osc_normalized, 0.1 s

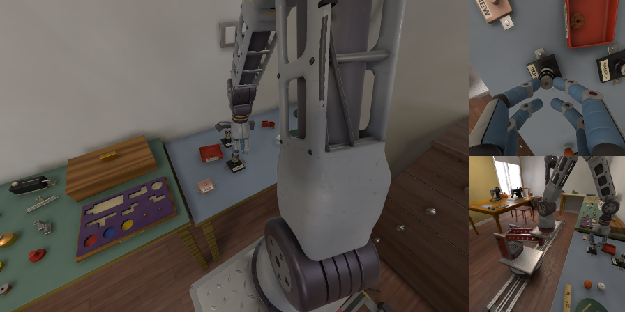R 719 -120 92, 0 0 -100, 93 -36 0, 17, tips 18 -16 147, 18 17 147, -18 13 147, -18 -15 146. Base. Head -31 45. Camera 306 149 549, 61 -36 -71, -51 -86 0

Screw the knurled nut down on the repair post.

[0.000, 0.000, 0.000, 0.000, 0.000, -0.018, 0.98, 0.000, 0.040, -0.016, 0.000, -0.051, -0.017, 0.000, -0.038, -0.019, 0.000, 0.032, -0.016, 0.000, 0.000, 0.000, 0.000, 0.000]
